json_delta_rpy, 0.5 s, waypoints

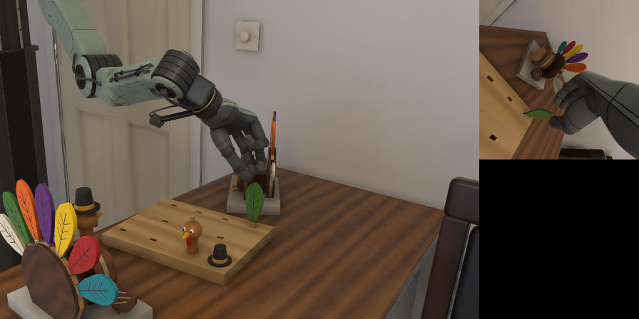R 738 -294 154, 50 -8 -86, 21 98 4, 28, tips 19 33 149, 30 80 150, 8 80 150, -14 48 80. Camera 925 -1184 477, -22 92 -32, 97 24 4

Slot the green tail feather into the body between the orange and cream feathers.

{"arm": {"position": {"x": 5.4, "y": -0.6, "z": -26.1}, "rotation": {"roll": 0.0, "pitch": 0.1, "yaw": -0.1}, "grip": 0.14, "thumb": {"thumb_x": 0.0, "thumb_y": 5.0, "thumb_z": 0.0}, "index": {"index_x": 0.0, "index_y": -6.0, "index_z": 0.0}, "middle": {"middle_x": 0.0, "middle_y": -5.0, "middle_z": 0.0}, "ring": {"ring_x": 0.0, "ring_y": 0.0, "ring_z": 0.1}}}
